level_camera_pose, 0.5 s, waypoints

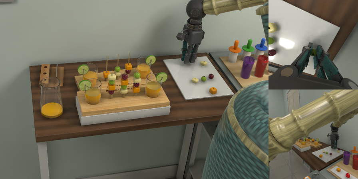R 302 916 1496, 0 100 -1, -34 1 94, 14. Base. Camera 955, 4 59 80, 100 -7 0
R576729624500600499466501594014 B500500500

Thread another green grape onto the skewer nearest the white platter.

R560716615500600500466500594009
